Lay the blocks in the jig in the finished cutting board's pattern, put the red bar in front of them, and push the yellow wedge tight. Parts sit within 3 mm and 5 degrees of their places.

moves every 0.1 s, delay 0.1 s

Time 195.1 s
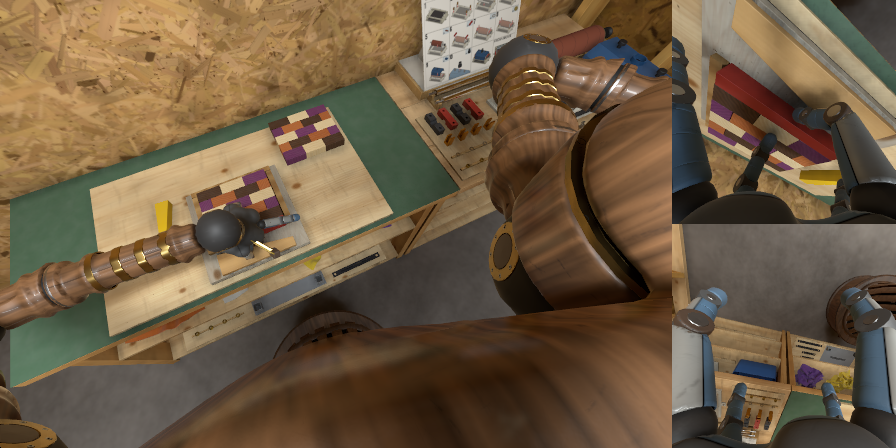C565 R664650312500600500400500509195t500390679i609500679m500609679r391500679e579590369 L430690333488591540526542413040t500530679i646500658m500471679r354500658e346619257

L501493492
L499478494500501500500t500501500e495490504
L492468499498505502500
L474474506494516505500
L458484511490525508500
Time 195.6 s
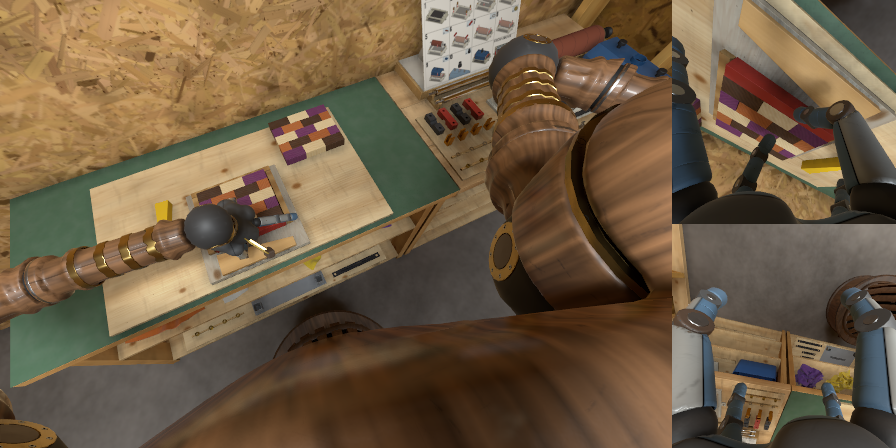C565 R664650312500600500400500509195t500390679i609500679m500609679r391500679e579590369 L427681331489591539519541411044t500532679i646500658m500468679r354500658e343615258

L449492512488530508500
L448496512488532507500e478431501
L449498512488531506500
L451498512489530505500
L453498512490530504500
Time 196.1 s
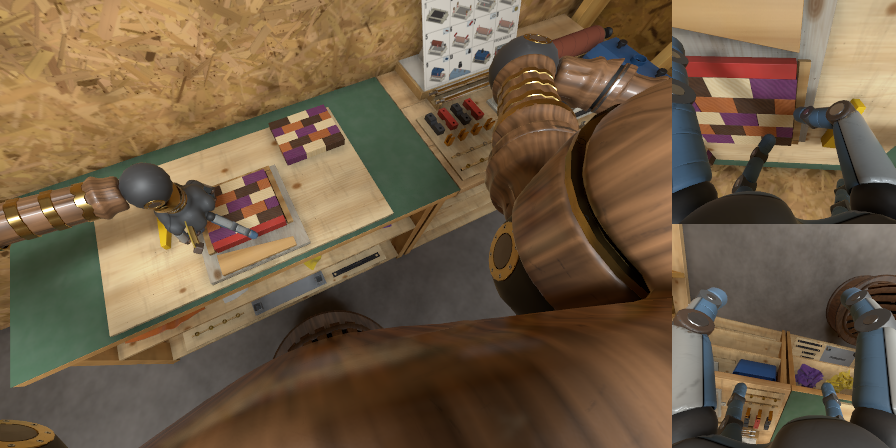C565 R664650312500600500400500509195t500390679i609500679m500609679r391500679e579590369 L401678338493597524461519410044t500532679i646500658m500468679r354500658e330580258

L454498511491529503500
L456500510491528502500e502460511
Re497500501 L457501510492527502500e504465513
L458503511493526501500e504481510
L460510509492526500500
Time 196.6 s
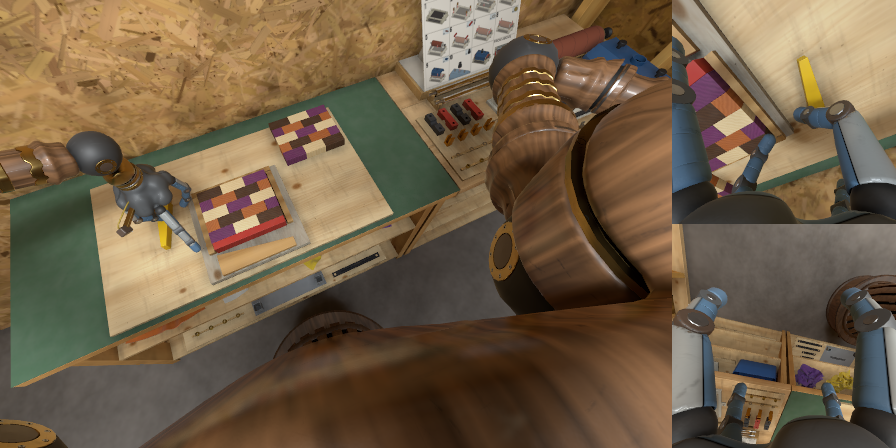C565 R664650311500600500400500509195t500390679i609500679m500609679r391500679e579590369 L377678344498600510420504441044t500532679i646500658m500468679r354500658e329558261

L461515509493526500500
L470522506495520500500
L483529503497511500500e504521509
L494522500499504500500e504516508
L499509499e502508504
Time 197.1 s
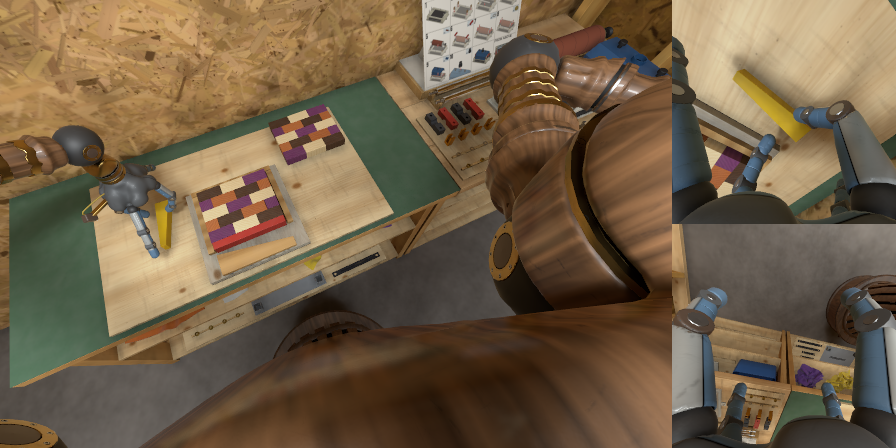C565 R664650311500600500400500509195t500390679i609500679m500609679r391500679e580590369 L362690347501600499404500471044t500532679i646500658m500468679r354500658e331562264

L500501498501500501500e501503502
Le501502502
hold
hold
L500510499
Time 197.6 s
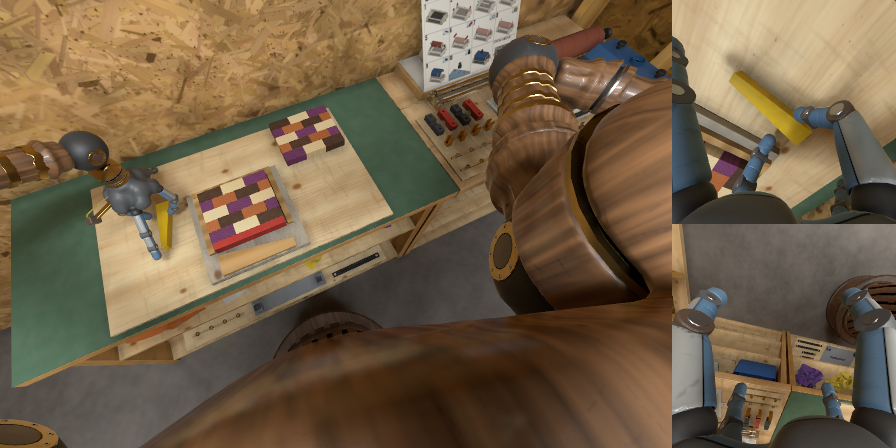C565 R664651311500600500400500509195t500390679i609500679m500609679r391500679e579590369 L362692347500600500404500471044t500532679i646500658m500468679r354500658e331565265

L500518498
L500514498
L500505499
hold
hold
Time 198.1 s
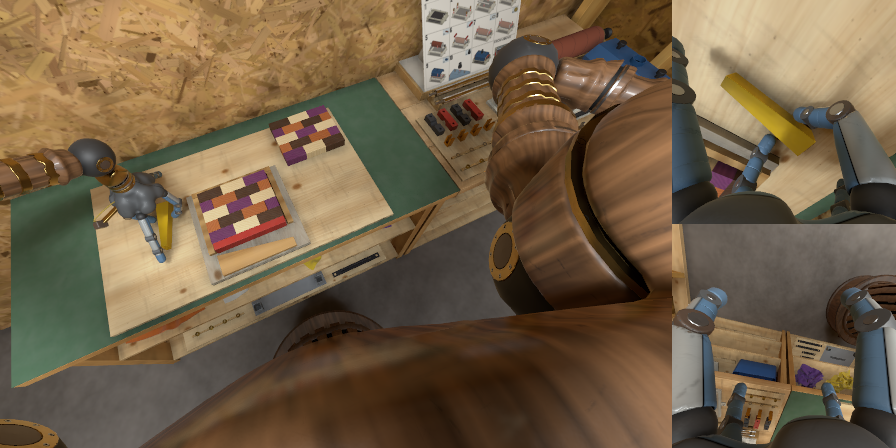C565 R664651311500600500400500509195t500390679i609500679m500609679r391500679e579590369 L362697347500600500404500471044t500532679i646500658m500468679r354500658e331569265

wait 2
L499500499t500498500m500503500
L499501499t500492500m500509500
Lt500489500m500512500
Lt500488500m500513500
Lt500498500m500503499
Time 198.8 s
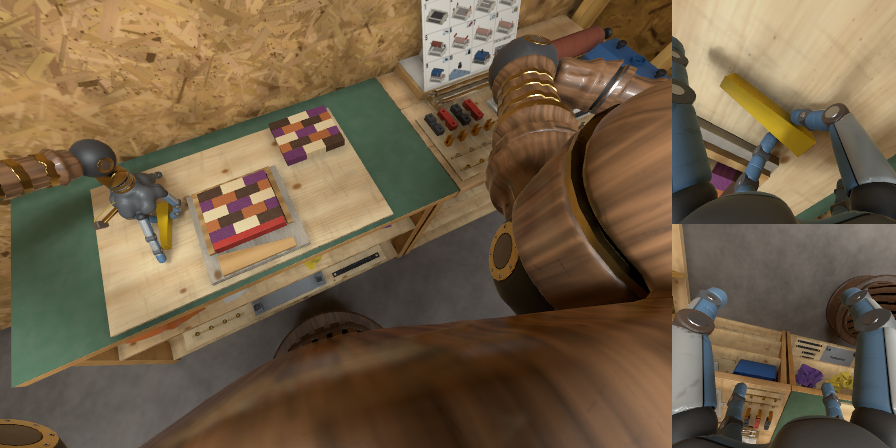C565 R664651311500600500400500509195t500390679i609500679m500609679r391500679e579590369 L362698347500600500404500471030t500525679i646500658m500475679r354500658e331569265

Lt500494496i497500502m500512493r502500502
Lt500486491i493500506m500523485r507500506
L500497499500501500500t500480488i492500506m500529481
L500481499i492500506r508500506e499485501
L503465498500501500500t500480488i492500506m499529482r508500506e498476499
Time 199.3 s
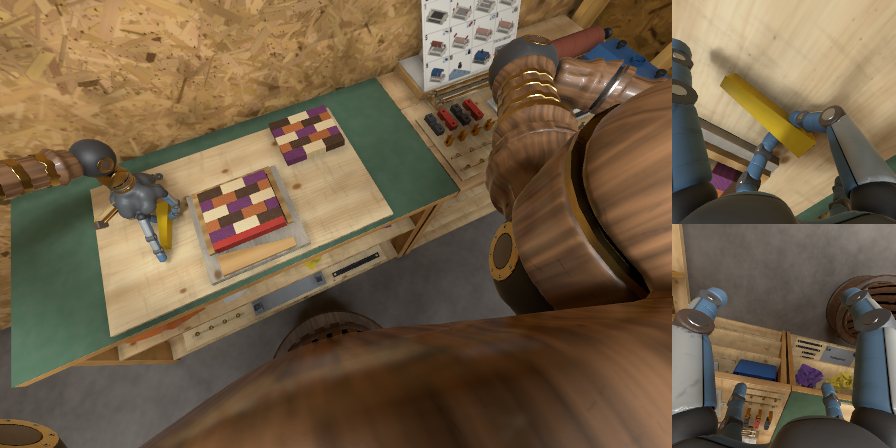C565 R664651311500600500400500509195t500390679i609500679m500609679r391500679e579590369 L362697347500600500404500472026t500524679i640500662m501478679r359500662e331569265

L517458497500507500500i492500505r508500506e499473501
L533462495500514500500i492500505r508500505e503475507
L547476494500520500500i492500505r508500505e507485515
L553487494499523499500i492500505r508500505e510492521
L556495493499523499500i492500504m500529483r508500505e513499526
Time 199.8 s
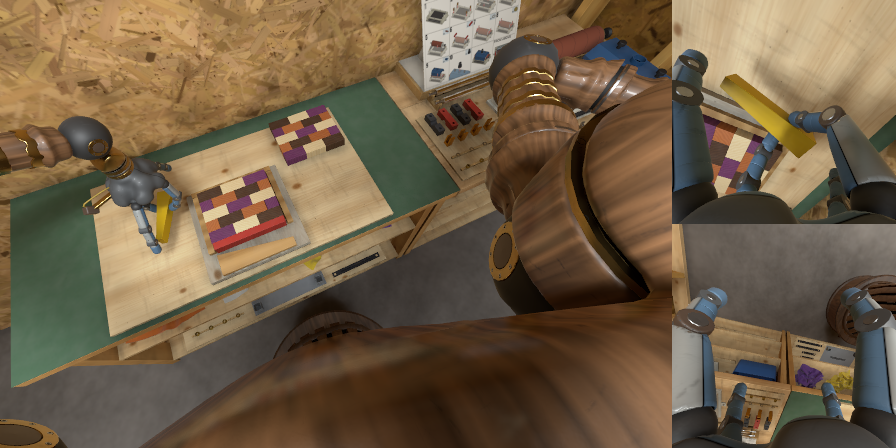C565 R664650311500600500400500509195t500390679i609500679m500609679r391500679e579590369 L375679346499600501400499490025t500523678i628500670m500478679r372500671e331555267

L556498493500523500500i491500504e514501527
L557500493500524500500i493500504e517502531
L557500492499524499500e519504532
L556499492499524499500e522505533
L556500492500524499500e525505534
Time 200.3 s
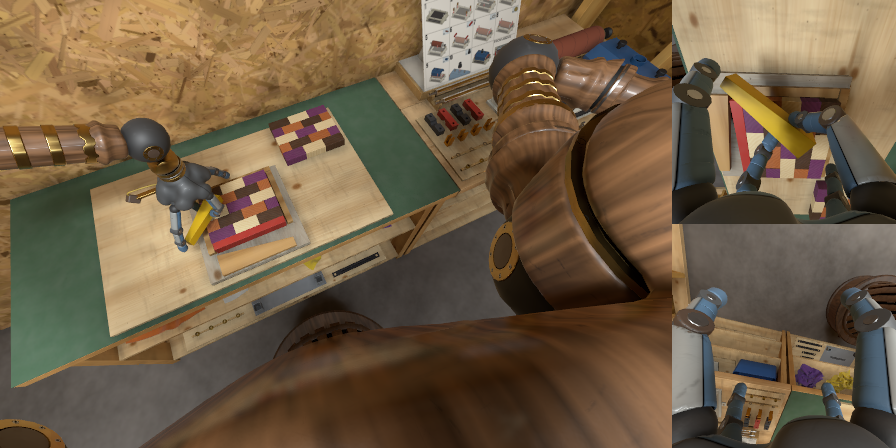C565 R664650311500600500400500509195t500390679i609500679m500609679r391500679e579590369 L406678343500600500406500535025t500523678i617500677m500478679r379500675e340555282

L556498493500524499500
L556499493500524499500
L556500493500523499500e534506536
L556499493500523499500
L556500492501524500500
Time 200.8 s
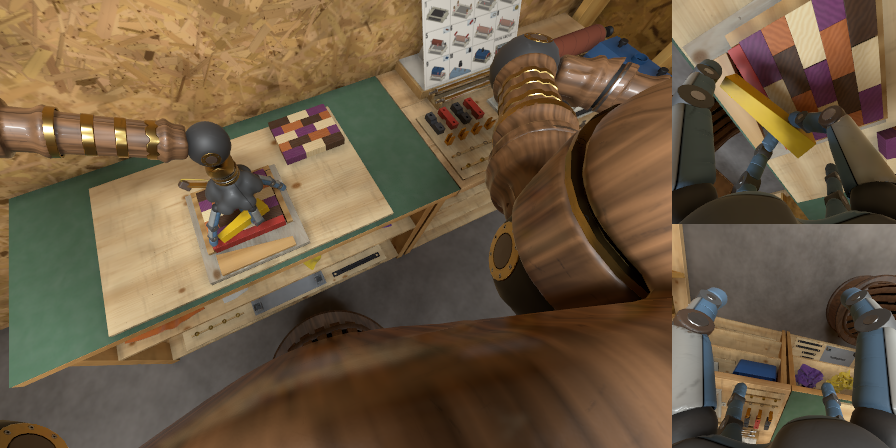C565 R664649311500600500400500509195t500390679i609500679m500609679r391500679e579590369 L437678339500600499431500573025t500523678i616500677m500478679r379500675e355556301

L554503492501523500500
L544507494500519499500e536508526
L531511496500513499500e529508519
L516508497500507499500e515510509
L504503498e504507502
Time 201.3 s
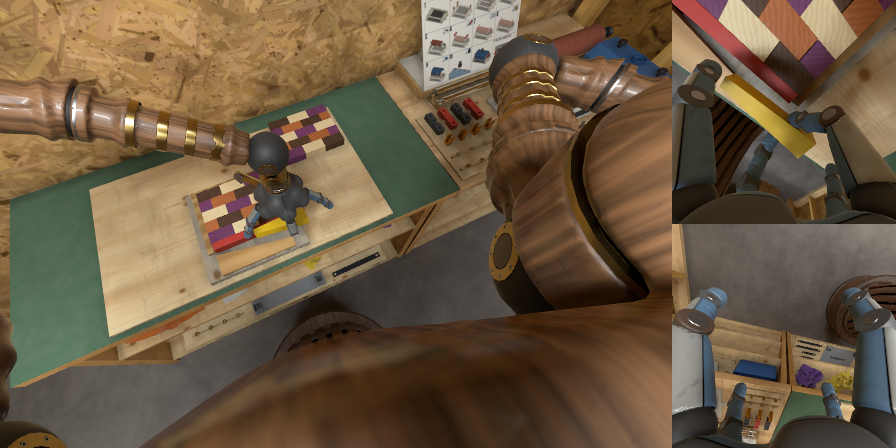C565 R664650311500600500400500509195t500390679i609500679m500609679r391500679e578590369 L462681337500600500463500593025t500523678i616500677m500478679r379500675e373561316

hold
hold
hold
L500500499
hold
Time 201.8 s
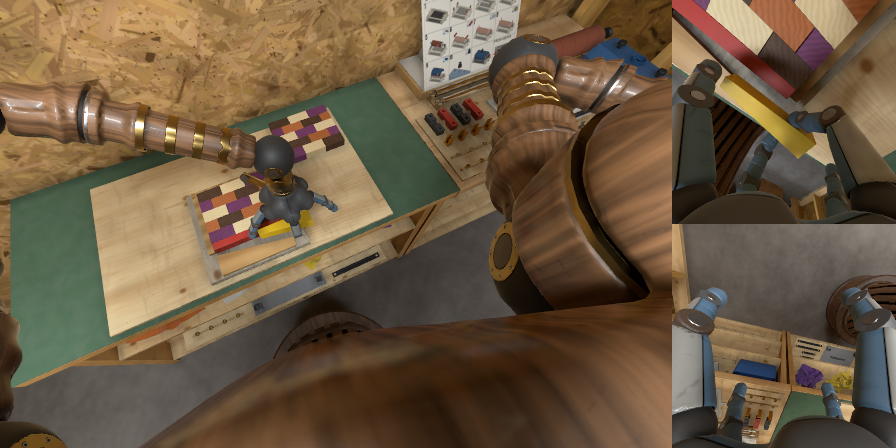C565 R664650311500600500400500509195t500390679i609500679m500609679r391500679e579590369 L464683337500600500465501594025t500523678i616500677m500478679r379500675e374562317

hold
L498509499t500483491m500527484
L496518500501501501500t500485492m501525486
L496519500m501523487
L497514500t500486493m500522488
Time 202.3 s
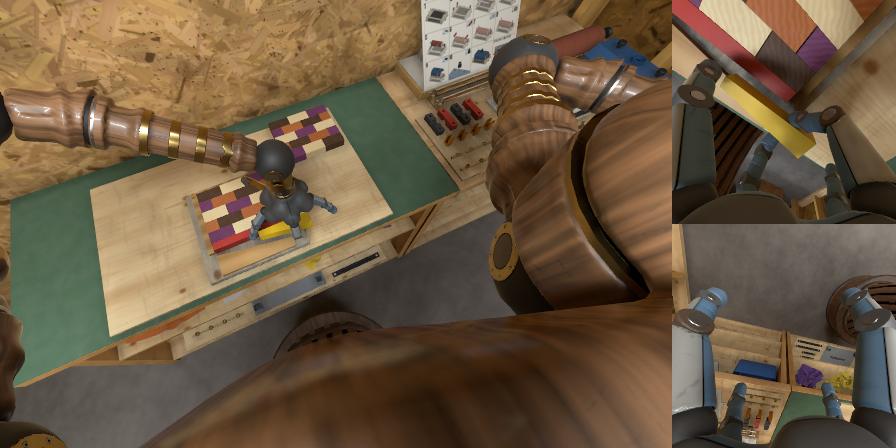C565 R664650311500600500400500509195t500390679i609500679m500609679r391500679e579590369 L463687337500600500465500594026t500523678i616500677m500478679r379500675e375565317

L498511498t500487493m499521488
L498508498m499520489
L499504499
hold
Lt500488494
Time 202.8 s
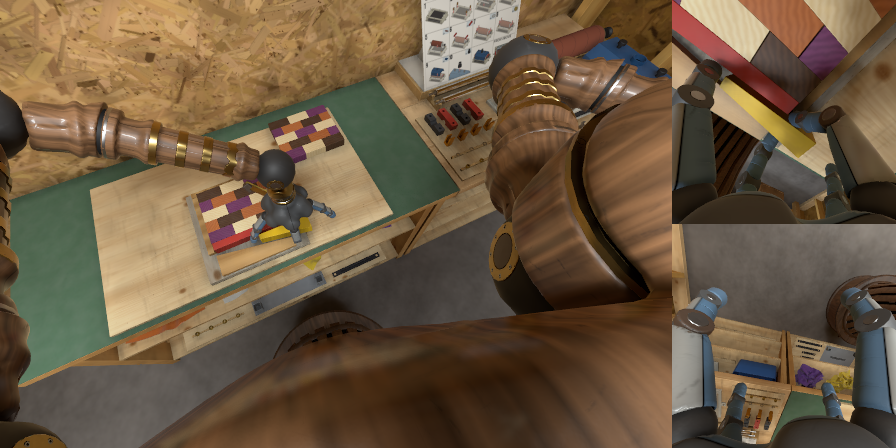C565 R664650311500600500400500509195t500390679i609500679m500609679r391500679e579590369 L462693337500600500466500594026t500523678i616500677m500477679r379500675e375570316

L499500499
Lt500491496m500515493
L499499499t500497499m500505498
L499498499t500501500m500499500
L499495499t500501500
L500491499t500502500m500499499e502492502
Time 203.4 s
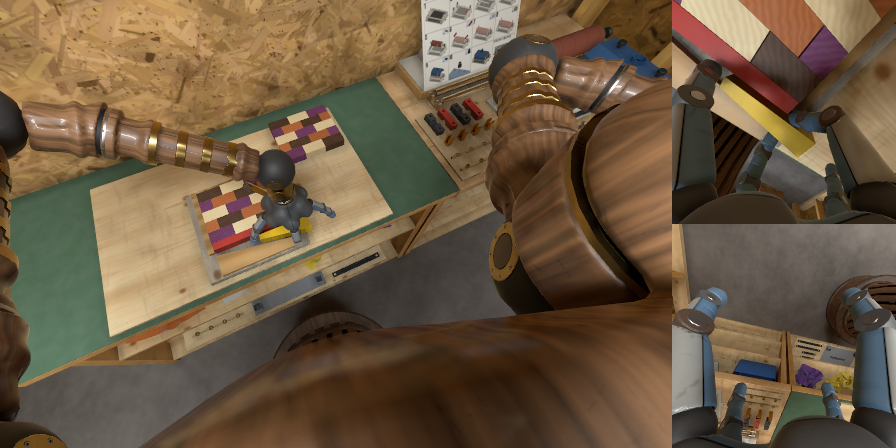C565 R664650311500600500400500509195t500390679i609500679m500609679r391500679e578590369 L462693337499600500466499594028t500524679i616500677m500476680r379500675e375570316

L503486500t500502499m500499499
L507484502t500506499i505500497m500494499r495500497
L516488506t500511500i517500491m500489499r486500491
L525494512501500500500i517500490m500489500r481500487
L528498519506495502500i516500489m500493500e531503516
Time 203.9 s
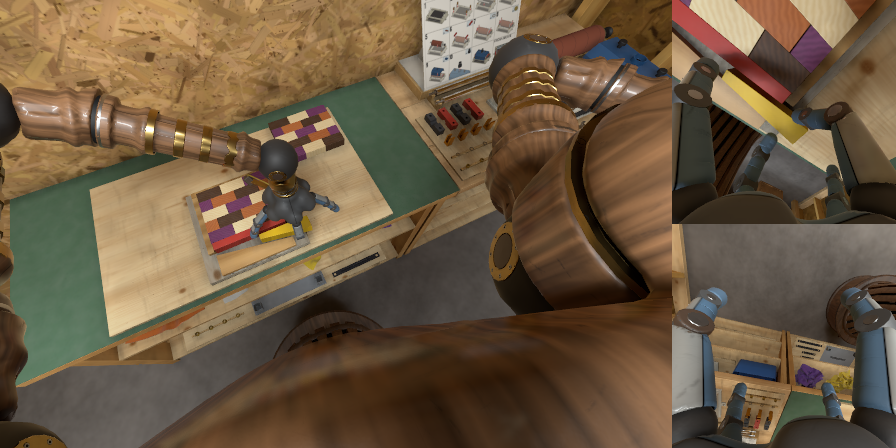C565 R664650311500600500400500509195t500390679i609500679m500609679r391500679e579590369 L466686339500600500465499594041t500531678i622500674m500470679r374500672e377565318

L524501524512491505500i513500490r488500491e535501517
L513505519516493507500i512500491r493500494e534501515
L502508509517498508500r495500496e525504510
L495507502515500506500i504500497e517504506
L491505499511500504500r496500496
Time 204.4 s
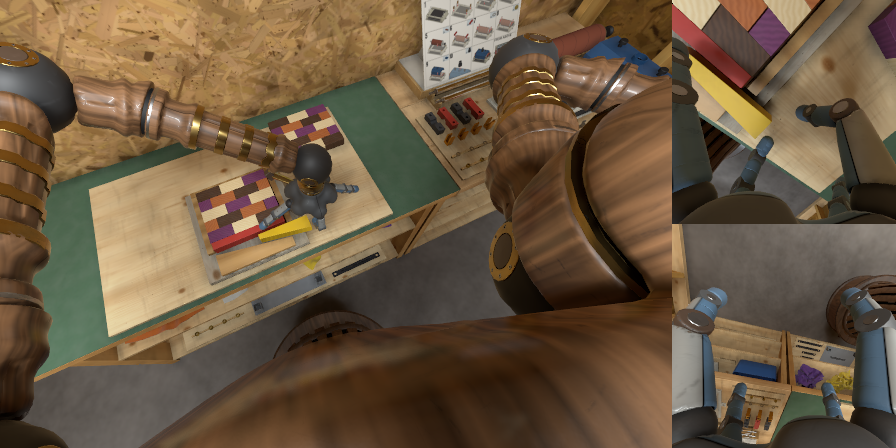C565 R663650311500600500400500509195t500390679i609500679m500609679r391500679e578590369 L475688349489597520458477588054t500537679i644500659m500463679r357500660e393566325

L483504494506500502500i501500499r498500498
L475501490
L469499487r497500497
L466499485
L468500485e476492489
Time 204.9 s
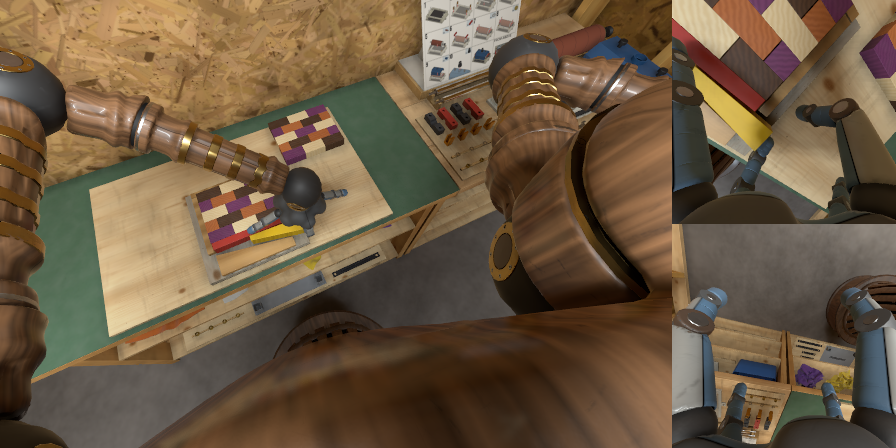C565 R663650311500600500400500509195t500390679i609500679m500609679r391500679e578590369 L465689347486594530459467585054t500537679i644500659m500463679r356500660e387566323

L472500487
L478500490500500501500
L484499493
L489499494
L492500496m502500501
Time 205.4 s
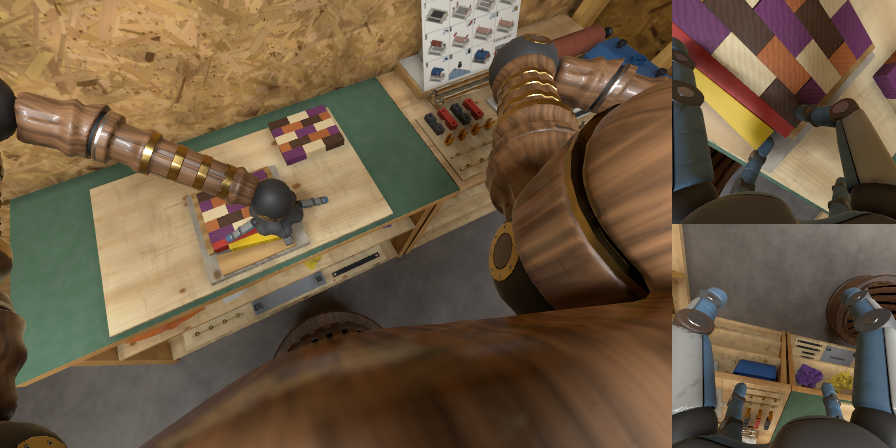C565 R664650311500600500400500509195t500390679i609500679m500609679r391500679e579590369 L452690341486594530460466585054t500537679i644500659m499463679r356500660e377563318

L495500496
L495499497
hold
Lm506500500
L498500498m507500499
